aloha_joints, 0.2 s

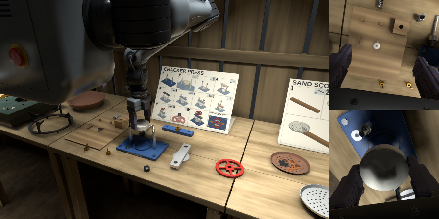R joints 92 5 -122 100 -58 -4 -71, 385 -7 127, 1 1 -100, 96 -27 0, 68. L joints 113 54 -125 133 -64 -20 -16, 417 248 266, 34 0 -94, -1 -100 0, 94. Torso joints 766. Base. Camera -368 -486 595, 82 40 -42, 43 -90 -2
[1.972, 0.944, -2.174, 2.330, -1.119, -0.349, -0.281, 1.00, 1.604, 0.091, -2.130, 1.748, -1.010, -0.068, -1.240, 0.73, 0.766, 0.000, 0.000, 0.000]

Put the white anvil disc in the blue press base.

[1.974, 0.944, -2.173, 2.331, -1.121, -0.346, -0.280, 1.00, 1.604, 0.087, -2.138, 1.745, -1.001, -0.067, -1.239, 0.62, 0.765, 0.000, 0.000, 0.000]
